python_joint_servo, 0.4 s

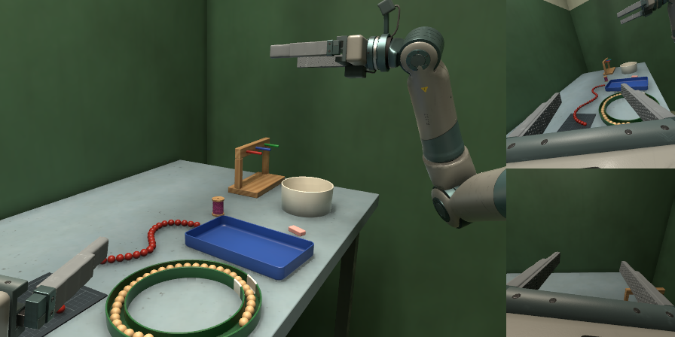R joints 27 59 28 133 -129 79 34, 565 -526 402, 99 -7 -7, -8 -99 -15, 128. L joints 35 6 4 111 79 -84 139, 644 51 207, 32 -94 -7, -94 -31 -14, 128. Torso joints 581. Camera 258 342 412, 39 -88 -27, -91 -41 3
right.servo_j([0.475, 1.025, 0.494, 2.314, -2.255, 1.379, 0.587])
right.gripper.move(0.128)
left.servo_j([0.614, 0.101, 0.062, 1.930, 1.372, -1.467, 2.434])
left.gripper.move(0.128)
torso.move(0.581)

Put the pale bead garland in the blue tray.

right.servo_j([0.485, 1.037, 0.454, 2.331, -2.263, 1.405, 0.617])
left.servo_j([0.614, 0.101, 0.061, 1.931, 1.372, -1.468, 2.436])
